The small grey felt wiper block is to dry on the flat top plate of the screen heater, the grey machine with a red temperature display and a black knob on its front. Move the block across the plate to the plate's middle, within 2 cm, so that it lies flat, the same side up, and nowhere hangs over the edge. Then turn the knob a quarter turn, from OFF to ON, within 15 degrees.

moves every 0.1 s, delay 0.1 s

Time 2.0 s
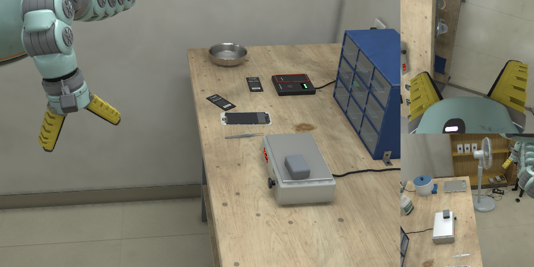C534 R446623431518598493413513453087e444576474

hold
R509500503498490501500
R523500506495474501500
R534501508494464502500
R535501509493461503500e517515506
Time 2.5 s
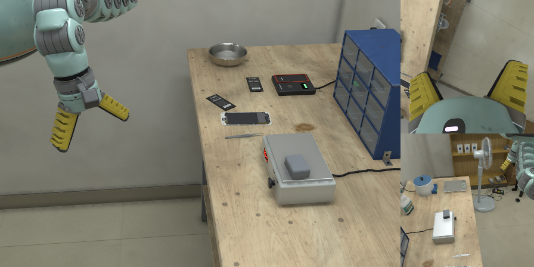C534 R452623433519598494427510432087e447577476

R535501509493461502500e516513506
R534502510493462502500e518507508
R536500511493462501500e522500510
R535500511493462502500e524493512
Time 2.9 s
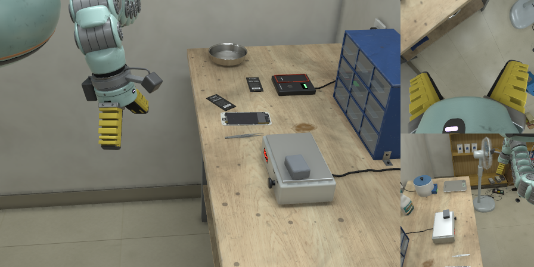C534 R468624437518598494476498403087e454581479

R534501511493461502500e525490512
R534501512492461502500e523495513
R533502513492462502500
R534501513492462502500
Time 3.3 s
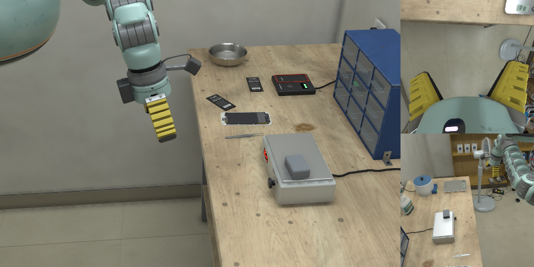C534 R483624442519598494533488406087e464579484

R533501513493461500500e518500509
R533502513494461497500e514498507
R532502513494462494500
R532501513492462493500
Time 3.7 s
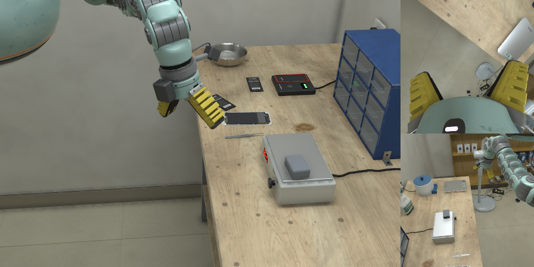C534 R497625448523597496578478442087e472580488

R532501514491463492500
R532502516491463492500
R530502516489463492500
R530502516488463492500
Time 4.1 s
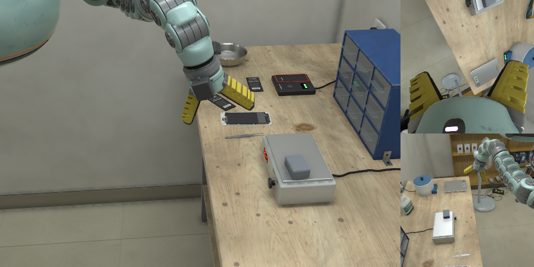C534 R511625454535593500593465496087e475582490

R531502517487464491500e505515504
R531502518486465491500e504517504
R529504519485465491500e504517504
R530502519485466490500e504517501
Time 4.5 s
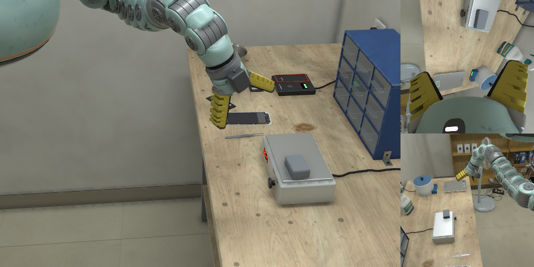C534 R525626462546589503576459551087e477588492

R528504519484466490500
R528503520482467489500
R527504522481468489500
R527504523481468488500
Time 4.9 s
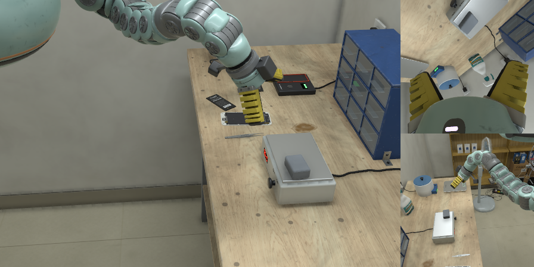C534 R537628470556582507534470589087e479596493

R526504523480469488500
R524504522480471488500
R517503517485479491500
R507502507493491496500
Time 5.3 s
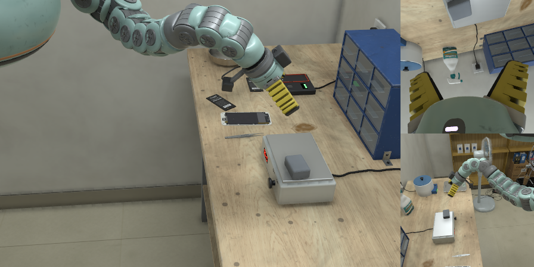C534 R548629480565575511487496599087e481604495

R501500500498498499500
hold
hold
R500502500
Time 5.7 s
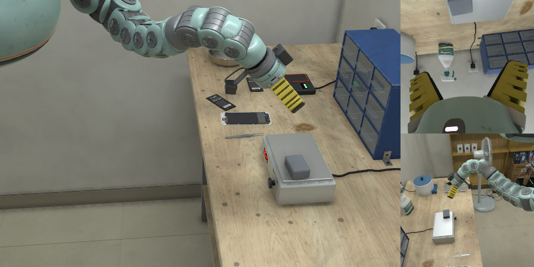C534 R549629481566574511483500598087e482605496

R500507500e499507500
R500513500e500514500
R499519500e500520500
R500523501e500523500
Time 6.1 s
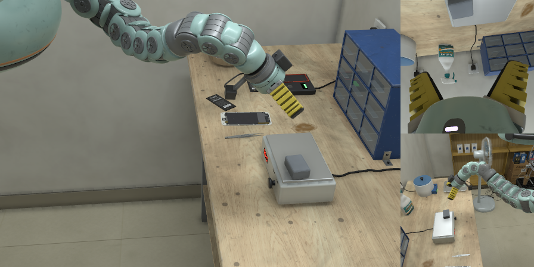C534 R549634481566574511483500599087e481608496

R500526500e499524500
R500524500e499522500
R500518500e500518500
R500516500e500517500
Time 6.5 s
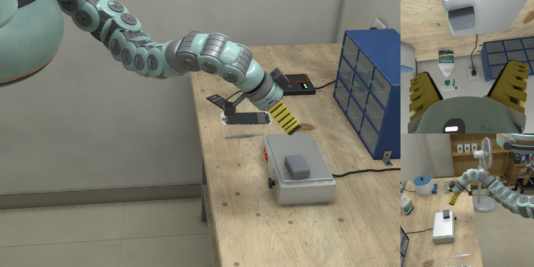C534 R549644481566574511483500599087e481618496

R500517500e500518500
R500520501e500520500
R501519500e500519500
R500518500e500517501
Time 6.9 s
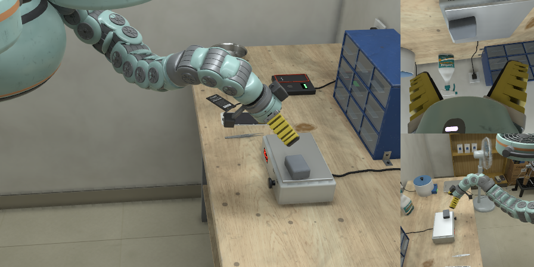C534 R549652481566574511483500599087e481626496

R500517500e500518500
R500519500e500519500
R500520499e500519500
R500519500e500519500
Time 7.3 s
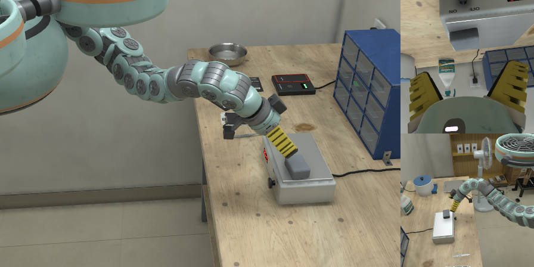C534 R549660481566574511483500599087e481634496

R500519501e500520500
R500518500e500519500
R500515500e500517500
R500508500e499511500
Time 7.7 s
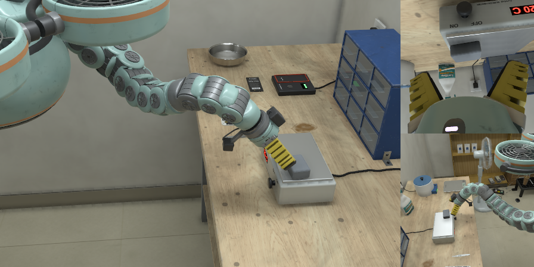C534 R549668481566574511483500599087e481643496

hold
hold
hold
hold
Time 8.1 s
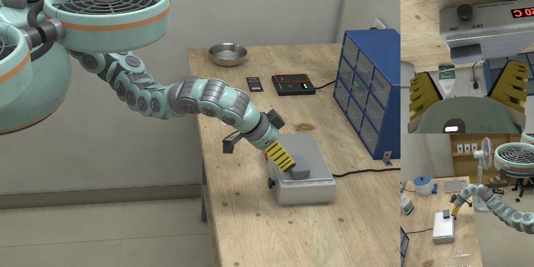C534 R549669481566574511483500599087e481645496

hold
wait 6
R510508501500500500489
R519516502500500500485
R521519505
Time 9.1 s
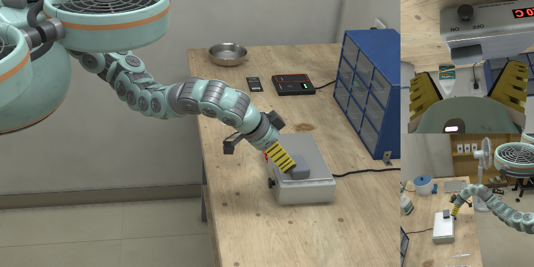C534 R550671481566574511483500599087e483645496

R518518503500501500482
R515515503
R511512502
R506506501499500499500
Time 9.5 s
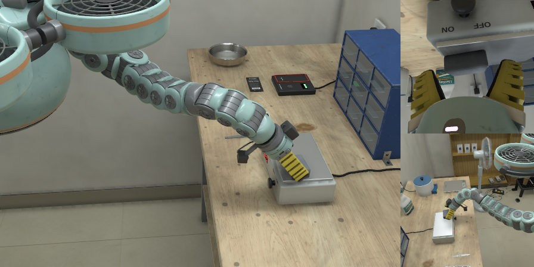C534 R559678483566574512483499599077e490643499

hold
R500501500
R500501501500500500482
hold
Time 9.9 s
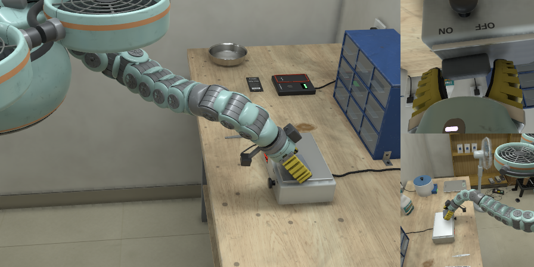C534 R560680483567574511483500599070e491643500

hold
hold
hold
hold
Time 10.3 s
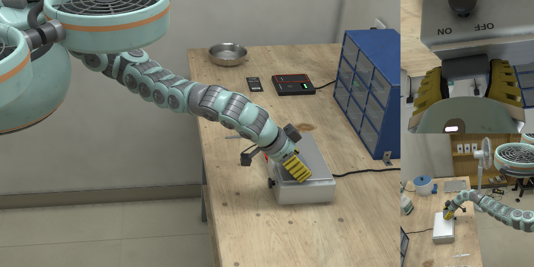C534 R560680483567574511483500599060e491643500

hold
hold
R500499500500500500496
R500496500
R500493500
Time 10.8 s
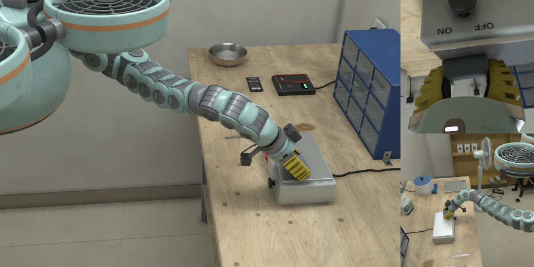C534 R560680483567574511483500599054e491643500

R500494499
hold
hold
hold
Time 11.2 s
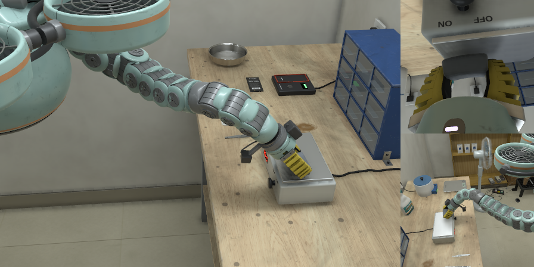C534 R560677483567574511483500599053e491642500

R500500500
R500500500500500500496
R500500500500500500509
hold
hold
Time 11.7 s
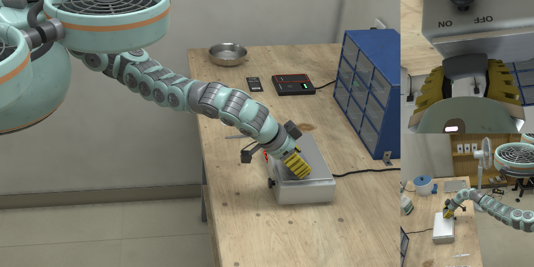C534 R560677483567574511483500599052e491642500

R503499514
R505499527
R507500535
R506503532500500501497
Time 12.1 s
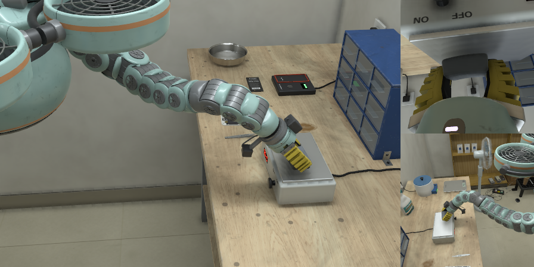C534 R561677490567574511483500599054e491645503

R505505525
R503507516501500500518
R501506507
hold
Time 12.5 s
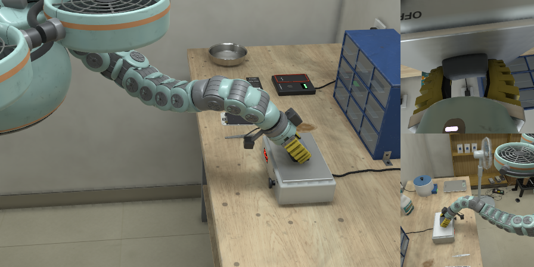C534 R563679500566574512483500599054e492649510

R501500501
hold
hold
hold
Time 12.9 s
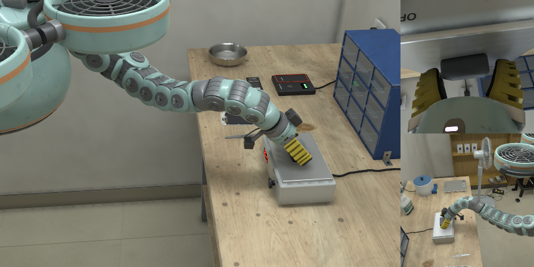C534 R564680500566574512483499599073e492650510

hold
R488491496499500500500
R474484492497500500486
R463488487492501500500
R458495487488502501466
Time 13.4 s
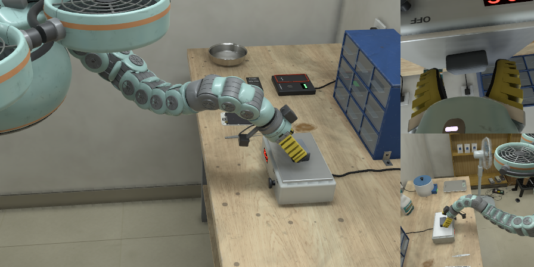C534 R558676498567574510484502599073e487651507

R455503484485503501500e455508484
R453512481484504501462
R458522479483504501500
R470532479484503502500
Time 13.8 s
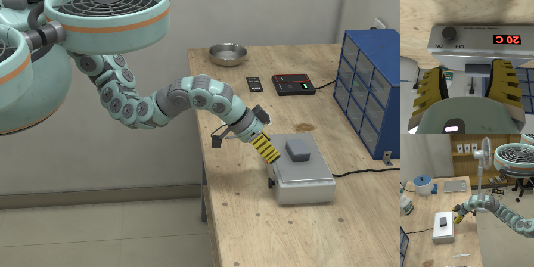C534 R540676491566574491489522597063e468656501

R490530482488502501500e487521505
R505523488492502500500e504518510
R509515494495501500500
R505506498
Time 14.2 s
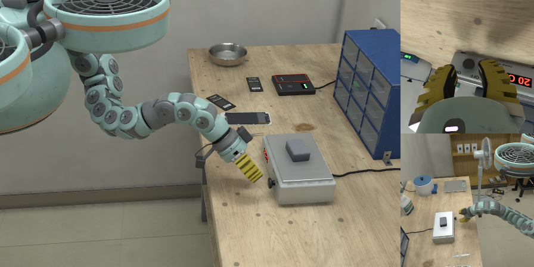C534 R534688484565572475492539592037e461664502

hold
hold
R507505499501501501496
R514510497
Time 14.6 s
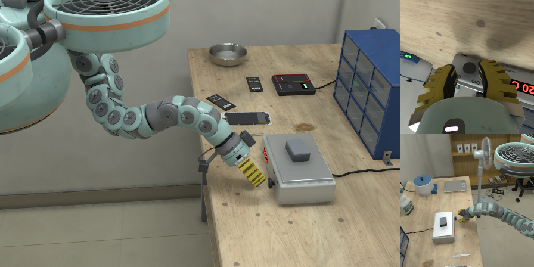C534 R535690484565571473492541591037e462664503

R515511498
R512510499
R509508499
R507504500
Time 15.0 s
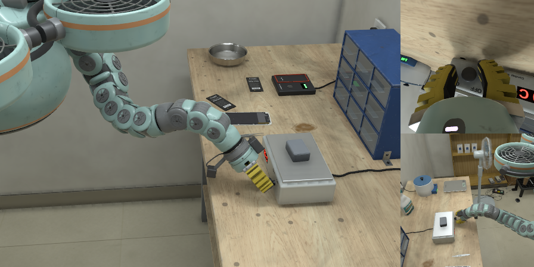C534 R540694483564572474492540591034e468665506

R503503500
hold
R500500500
R500499500500500500480
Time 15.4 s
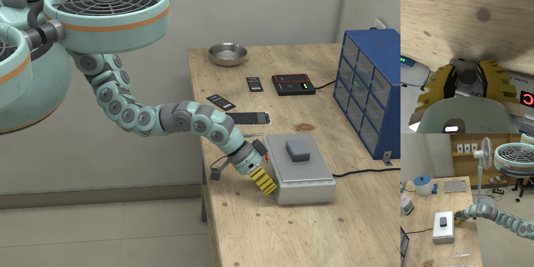C534 R542696482564572474492540591034e470666507

hold
hold
hold
hold
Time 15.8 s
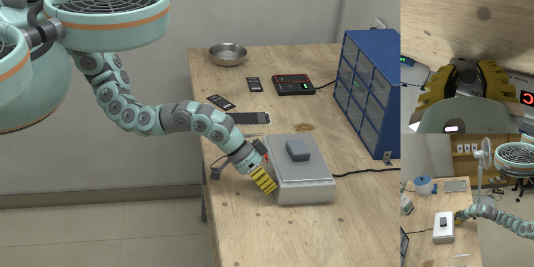C534 R542695482564572474492540591028e470666507

hold
R501501499501500500500
R501501499508500501500
R501501499515500502500
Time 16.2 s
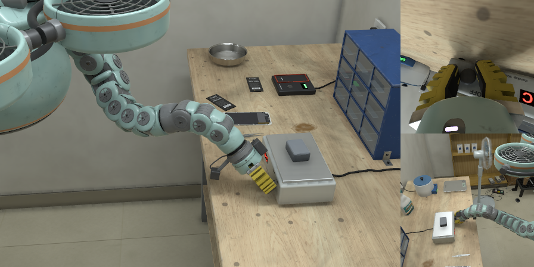C534 R542695483564572474492540591026e469666507

R501501499518500502500
R501501500518501501500
R501501500519501501490
R501501500519500502500
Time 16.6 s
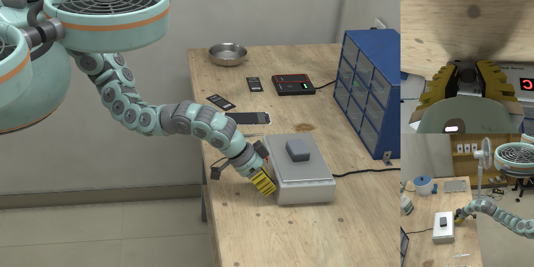C534 R542695483562578492491517598026e472663503

R501501500519500502500
R501501500518501502500
R501501500518501502500
R501501500519501502500
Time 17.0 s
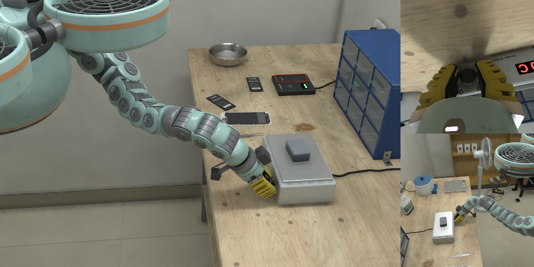C534 R542695483560579514491489599025e476658498

R502501500519501502500
R502501500517501502511
R501501501510500501500e507487489
hold
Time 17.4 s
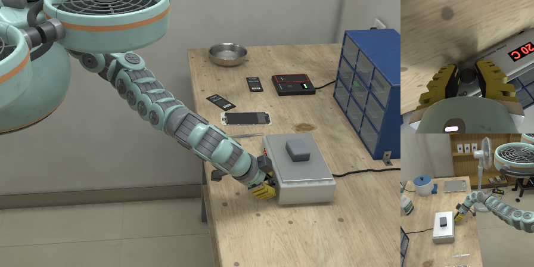C534 R542695483559573535492462592026e482650491

hold
hold
R501500500
hold
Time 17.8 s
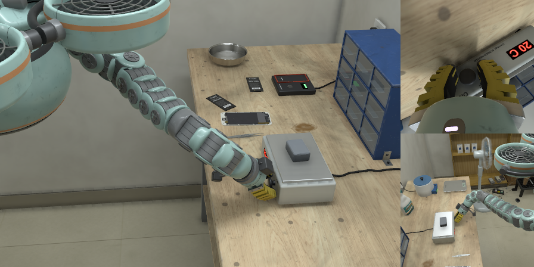C534 R542695483558572537492460591035e482649491

R500500499493500499500e498506510
R500501499485500499500
R499501500482500499500
R500500500481500498500
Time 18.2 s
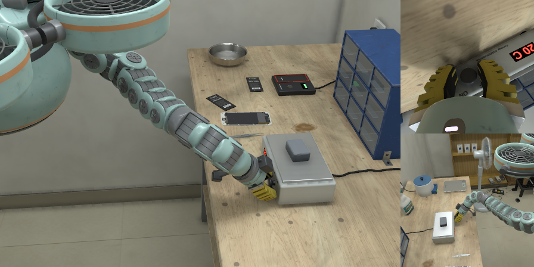C534 R542695482559575529492470595034e481652494

R500500500481500498500
R501500500482500498500
R500501500482500499500
R500501499481500499500
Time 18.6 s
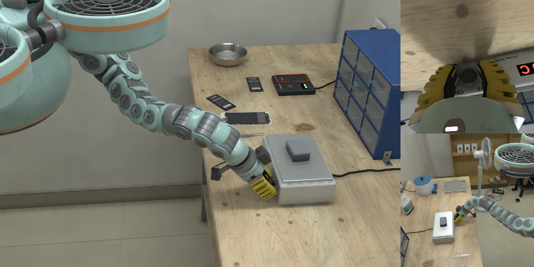C534 R542695482561579508491497600034e475659500

R500501500481500498500
R500501499482500498500
R500500500482500498500
R500500499483500498500
